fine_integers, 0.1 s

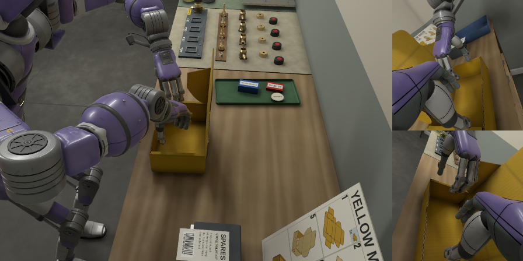R 478 -42 109, 0 0 -100, 43 90 0, 62, tips 15 9 124, 21 86 125, 5 86 125, -12 86 121. L 451 86 127, 6 -14 -99, -45 88 -15, 62, tips 14 -9 125, 21 -85 125, 4 -85 125, -13 -86 122. Base. Camera 603 -723 813, -5 70 -71, 100 9 1
47811,-4214,10941,6963,30632,-3,6223,1535,889,12414,2072,8605,12540,458,8618,12545,-1238,8593,12142,45115,8574,12722,-7226,30170,-2309,6177,1449,-851,12476,2112,-8533,12550,390,-8525,12532,-1255,-8614,12155,0,0,0

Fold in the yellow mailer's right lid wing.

48916,-7786,12445,6019,30804,1168,6197,1548,908,12423,2075,8520,12498,454,8577,12543,-1235,8611,12143,46665,6328,11605,-8084,30237,-624,6194,1455,-863,12478,2096,-8507,12550,389,-8509,12529,-1224,-8623,12152,-6,-4,-2
